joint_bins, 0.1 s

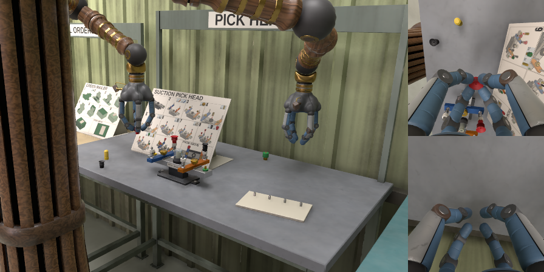R joints 48 79 -106 76 83 -72 -27, 766 -379 137, 0 0 -100, 54 84 0, 29, tips 0 -24 179, 25 0 179, 0 24 178, -25 0 179. L joints 45 88 -125 133 63 -67 -32, 435 159 147, 0 0 -100, 59 81 0, 18, tips 0 19 178, 20 0 177, 0 -18 178, -19 0 178. Torso joints 532. Base. Camera -524 -940 507, 76 60 -26, 63 -78 3

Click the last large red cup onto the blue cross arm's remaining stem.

128 128 128 128 128 128 128 38 128 128 128 128 128 128 128 128 128 128 128 128 119 123 131 130 127 122 139 4 128 127 128 127 128 128 128 129 127 129 128 128 128 128 128 128
